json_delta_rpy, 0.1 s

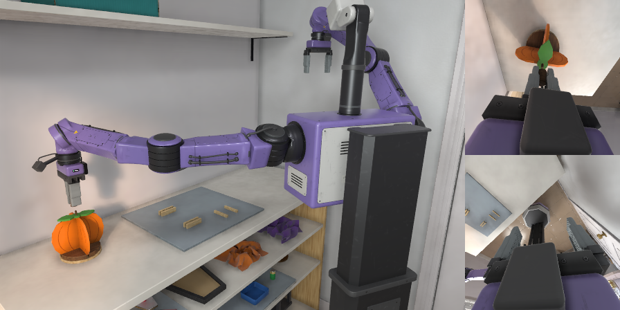R 539 -199 555, 0 0 -100, 0 -100 0, 94. L 304 792 182, -1 0 -100, -91 -41 1, 17. Base. Camera -780 662 599, 91 -32 -27, -34 -94 0

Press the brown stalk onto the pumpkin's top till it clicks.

{"left": {"position": {"x": -0.1, "y": -0.5, "z": -3.0}, "grip": 0.00}}
